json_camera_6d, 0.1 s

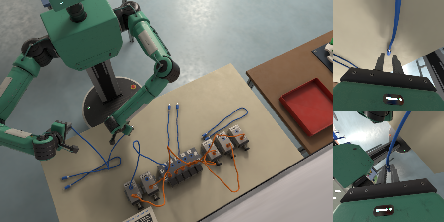R -435 70 1126, 5 -31 95, -24 92 32, 13. L -212 94 1439, 22 13 97, -82 -51 25, 24. Base. Camera 1389, -1 -42 -91
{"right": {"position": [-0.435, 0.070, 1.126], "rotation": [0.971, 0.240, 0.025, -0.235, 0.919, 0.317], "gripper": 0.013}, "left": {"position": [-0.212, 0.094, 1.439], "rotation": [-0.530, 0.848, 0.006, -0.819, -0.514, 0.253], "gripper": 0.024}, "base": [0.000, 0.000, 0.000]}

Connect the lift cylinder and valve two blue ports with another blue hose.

{"right": {"position": [-0.435, 0.070, 1.126], "rotation": [0.971, 0.240, 0.026, -0.235, 0.919, 0.315], "gripper": 0.000}, "left": {"position": [-0.210, 0.098, 1.452], "rotation": [-0.521, 0.840, -0.153, -0.844, -0.481, 0.236], "gripper": 0.024}, "base": [0.000, 0.000, 0.000]}
